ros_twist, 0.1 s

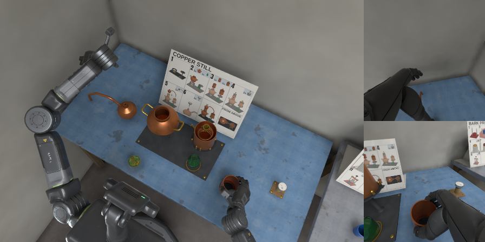R 493 -248 87, 30 56 -77, 87 -49 -2, 62, tips 16 9 125, 21 85 125, 3 87 126, -13 83 122, -28 83 109. L 627 452 306, 38 5 -92, 23 -97 4, 96, tips 15 20 118, 21 -114 120, 4 -114 121, -13 -115 117, -28 -112 97. Base. Camera 146 -206 1294, 38 21 -90, 49 -87 0

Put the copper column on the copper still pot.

right_twist: {linear: {x: -0.051, y: 0.125, z: 0.160}, angular: {x: 0.05, y: -0.05, z: 0.37}}
right_gripper: {position: 0.047}
right_thumb: {thumb_x: 0.000, thumb_y: 0.000, thumb_z: 0.000}
right_index: {index_x: 0.000, index_y: 0.000, index_z: 0.000}
right_middle: {middle_x: 0.000, middle_y: 0.000, middle_z: 0.000}
right_ring: {ring_x: 0.000, ring_y: 0.000, ring_z: 0.000}
right_little: {little_x: 0.000, little_y: 0.000, little_z: 0.000}
left_twist: {linear: {x: 0.000, y: 0.000, z: 0.000}, angular: {x: 0.00, y: 0.00, z: 0.00}}
left_gripper: {position: 0.096}
left_thumb: {thumb_x: 0.000, thumb_y: 0.000, thumb_z: 0.000}
left_index: {index_x: 0.000, index_y: 0.000, index_z: 0.000}
left_middle: {middle_x: 0.000, middle_y: 0.000, middle_z: 0.000}
left_ring: {ring_x: 0.000, ring_y: 0.000, ring_z: 0.000}
left_little: {little_x: 0.000, little_y: 0.000, little_z: 0.000}
cmd_vel: {linear: {x: 0.000, y: 0.000}, angular: {z: 0.00}}
